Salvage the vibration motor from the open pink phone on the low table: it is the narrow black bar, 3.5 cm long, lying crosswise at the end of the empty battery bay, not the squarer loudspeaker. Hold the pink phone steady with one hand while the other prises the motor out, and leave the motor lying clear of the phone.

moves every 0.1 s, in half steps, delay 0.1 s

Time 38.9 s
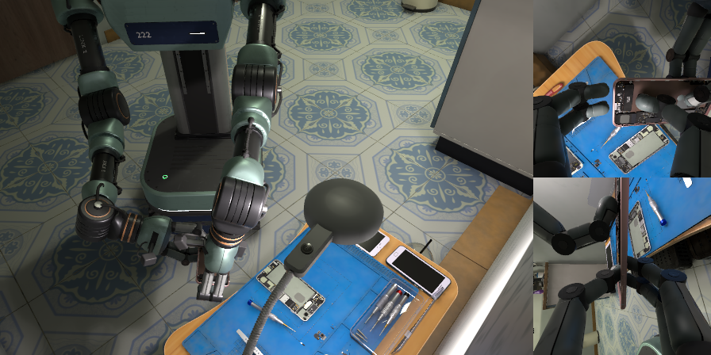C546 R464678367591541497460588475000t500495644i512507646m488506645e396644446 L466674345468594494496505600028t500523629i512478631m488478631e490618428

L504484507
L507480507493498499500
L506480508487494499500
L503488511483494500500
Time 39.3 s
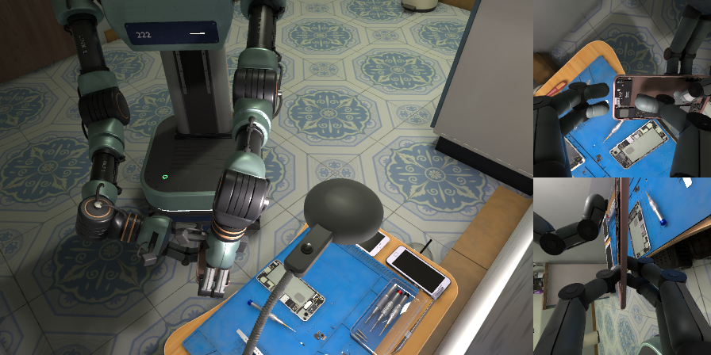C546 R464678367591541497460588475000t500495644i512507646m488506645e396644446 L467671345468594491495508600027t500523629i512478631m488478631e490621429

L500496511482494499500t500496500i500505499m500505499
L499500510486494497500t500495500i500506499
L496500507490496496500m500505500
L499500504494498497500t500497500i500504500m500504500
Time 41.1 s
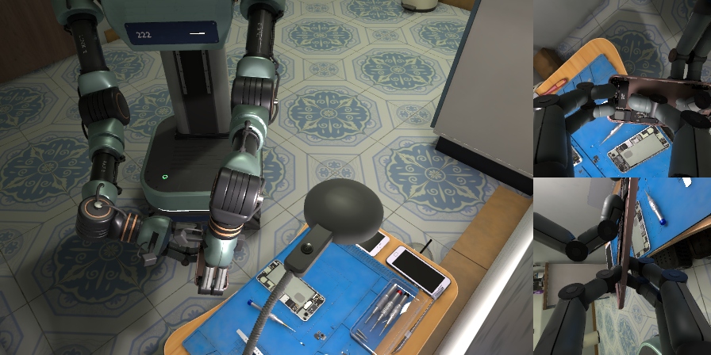C546 R464678367591541497460588475000t500495644i512508646m488506645e396644446 L466676346471595486491512599013t500515629i512486630m488486631e488629433

hold
Lt500495500i500505500m500505500
hold
Lm500505500
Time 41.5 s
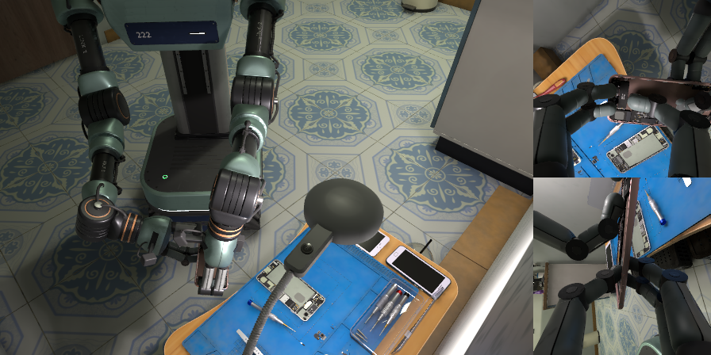C546 R464678367591541497460588475000t500495644i512508646m488506645e396644446 L466676346471595487491511599006t500512629i512489630m488489631e488628433

Lt500496500i500505500m500505500
Lm500505500
Lt500497500i500504500m500505500
Lt500496500i500504500
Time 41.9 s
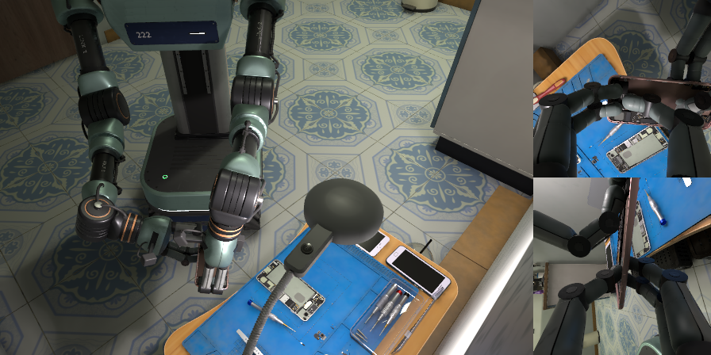C546 R464678367591541497460588475000t500495644i512508646m488506645e396644446 L466676346471595487491511599000t500509629i512493630m488494631e488628433

Lt500500499i500501500m500501500
Lt500497498i500503499m500503499
Lt500495496i500504497m500505497
Li500504498
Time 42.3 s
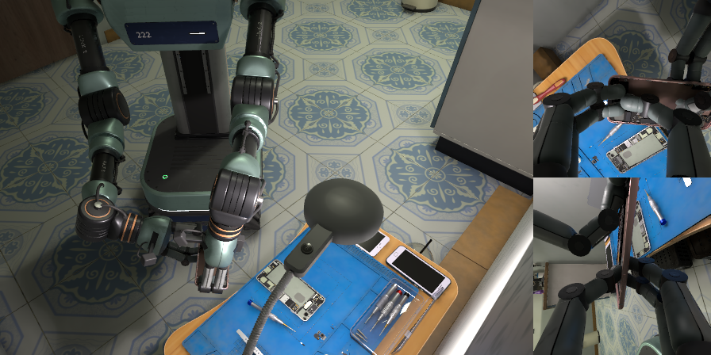C546 R464678367591541497460588475000t500495644i512508646m488506645e396644446 L466676346471595487491511599000t500507628i512496630m488496630e488628433

hold
L500500506t500496498i500503499
L499500510
L499500513
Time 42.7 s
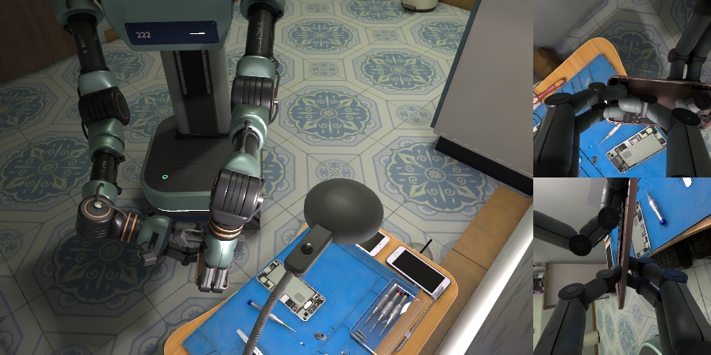C546 R464678367591541497460588475000t500495644i512508646m488506645e396644446 L466676347471595487491511599000t500505627i512497629m488497629e488629433

L497498511
L497500511t500500501i500500501m500501500
L499500513t500501501m500500501
L499500510
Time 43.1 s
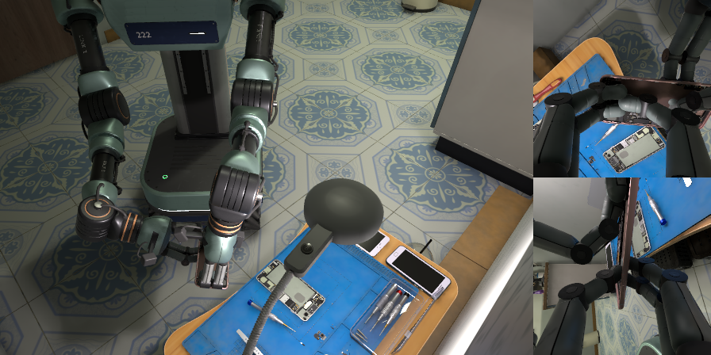C546 R464678367591541497460588475000t500495644i512508646m488506645e396644446 L466676349471595487491511599000t500505628i512497630m488497630e488632435

L499498507
Lt500499500
hold
hold
L503490503
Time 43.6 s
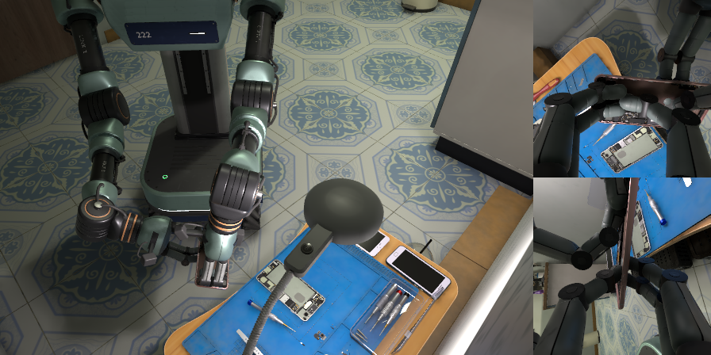C546 R464678367591541497460588475000t500495644i512508646m488506645e396644446 L466676350471595487491511599000t500506629i512496630m488497630e488633436

Rt500518490i500476486 L504482501
L507476493506502500500t500503500i500496500m500496500
L507476481510504501500t500511501i500488500m500488500
L507482476t500516501i500483500m500487499
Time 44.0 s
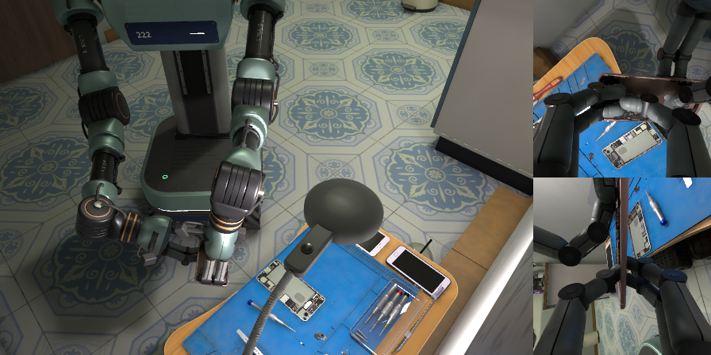C546 R464678367591541497460588475000t500495644i512507645m488506646e396644446 L467673349470595490492508599000t500507629i512495630m488495630e488631435

L504492479t500514501i500485501m500485500
L500496489500500500500
Lt500503499i500496500
Lt500501500
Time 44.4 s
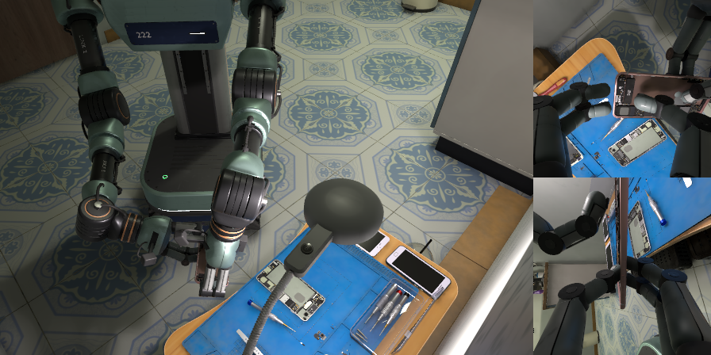C546 R464678367591541497460588475000t500495644i512507645m488506646e396644446 L467672345470595492493506600026t500522630i512479631m488479630e490621429

Lt500501500
hold
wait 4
L497498509493500499500
L498498517487502499500
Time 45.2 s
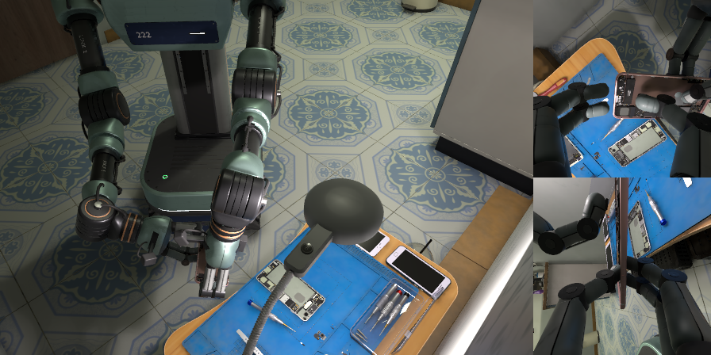C546 R464678367591541497460588475000t500495644i512507645m488506646e396644446 L467672345470595491493507600028t500523630i512478630m488478630e490621429

Ri500478487 L498500520486502500500
L499500516486502500500
L499500510
L500498506497500500500
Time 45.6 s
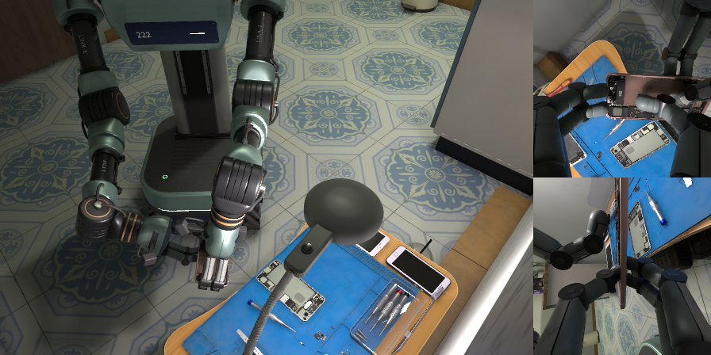C546 R464678367591541497460588475000t500495644i512507645m488506646e396644446 L467672348470594482494517598028t500523630i512478630m488478630e488633436

hold
Lt500495500i500504500m500504500
Lt500494500i500505500m500505500
hold
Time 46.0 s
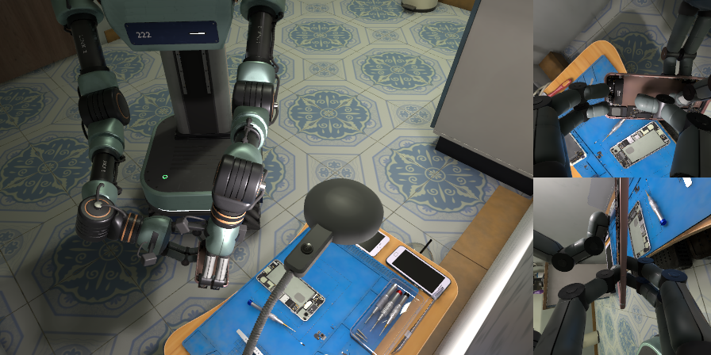C546 R464678367591541497460588475000t500495644i512507645m488506646e396644446 L467672348470594482494517598024t500521630i512480630m488480630e488634437

Lt500497500i500505500m500505500
Lt500498500
Lt500497500
Lt500500499
Lt500499499
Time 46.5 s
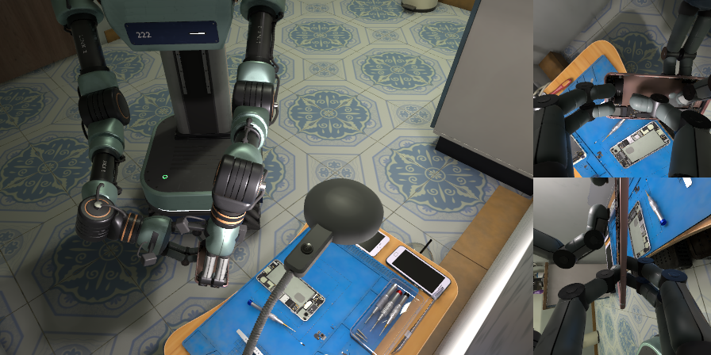C546 R464678367591541497460588475000t500495644i512507645m488506646e396644446 L467672348470594482494517598013t500516630i512485630m488486630e488634437

Lt500499499i500502500m500502500
Lt500499500i500501500m500501500
Lt500499500i500501500m500501500
Li500499500m500499500
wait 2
L499500501
L497502500
L496506499
L496508499
